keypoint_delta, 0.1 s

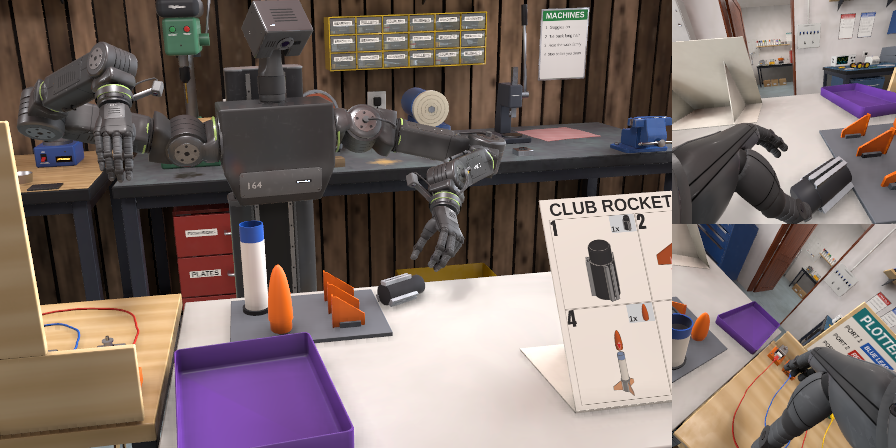R -379 246 1188, 0 100 0, 22 0 -98, 81, tips 13 -10 103, 18 89 104, 3 90 105, -11 90 102, -24 88 86. L 159 459 1254, -53 80 -29, -39 7 92, 64, tips 12 -1 104, 20 -77 105, 5 -78 105, -9 -34 56, -18 -32 50. Base. Camera 533, -1 29 96, 100 3 0

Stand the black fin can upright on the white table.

R500500500t500500500i500500500m500500500r500500500 L501511519479481473502488484t500500500i500500500m500500500r500500500l500500500 B500500500
